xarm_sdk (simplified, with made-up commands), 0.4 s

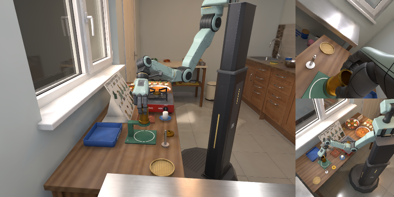R 84 648 176, -1 1 -100, -58 82 1, 41, tips 21 26 149, 31 86 150, 8 87 150, -13 52 67. Base. Camera -546 1249 561, 66 -66 -35, -71 -70 -1
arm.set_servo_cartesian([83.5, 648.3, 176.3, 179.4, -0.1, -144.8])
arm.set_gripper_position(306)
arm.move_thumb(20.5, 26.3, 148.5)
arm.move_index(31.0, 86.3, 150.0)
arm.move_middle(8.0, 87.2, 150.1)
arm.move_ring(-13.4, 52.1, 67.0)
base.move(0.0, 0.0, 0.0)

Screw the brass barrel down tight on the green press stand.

arm.set_servo_cartesian([84.2, 648.8, 177.3, 179.5, 0.5, -178.8])
arm.set_gripper_position(198)
arm.move_thumb(21.9, 53.5, 141.4)
arm.move_index(28.9, 71.7, 146.8)
arm.move_middle(7.7, 72.6, 145.8)
arm.move_ring(-13.4, 52.2, 66.9)
base.move(0.1, 0.0, 0.0)
